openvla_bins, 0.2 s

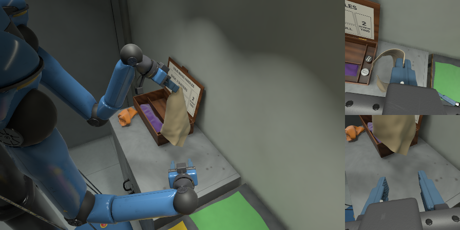R 35 191 833, -1 -25 97, 99 -13 -3, 55. L 8 -109 864, 66 40 64, 45 47 -76, 2. Base. Camera 880, 0 -76 -65

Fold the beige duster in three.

126 126 127 132 128 132 148 128 128 128 147 138 146 2 128 128 128
